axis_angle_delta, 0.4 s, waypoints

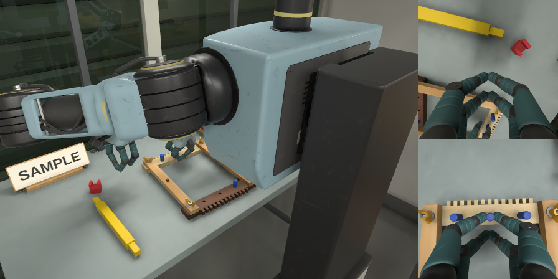R 508 -67 38, 42 -4 -91, -11 -99 -1, 7, tips 19 -8 130, 19 15 130, -19 6 130, -19 -3 131. L 478 152 106, 0 0 -100, 98 20 0, 0, tips 19 6 131, 19 -7 131, -19 -7 130, -19 6 130. Base. Camera -270 458 641, 65 -56 -50, -65 -76 1

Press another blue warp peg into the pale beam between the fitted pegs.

right position: 0.0 -0.1 -1.3; rotation: 0.02 1.00 0.09 0.4; gripper: 0.0; thumb: 0.0 1.8 -0.9; index: 0.0 -2.9 -1.6; middle: 0.0 -2.8 -1.8; ring: 0.0 2.8 -2.0
left position: 0.0 0.0 0.0; thumb: 0.0 -0.2 -0.1; index: 0.0 0.4 -0.1; middle: 0.0 0.4 -0.2; ring: 0.0 -0.3 -0.1
base: 0.0 0.0 0.0
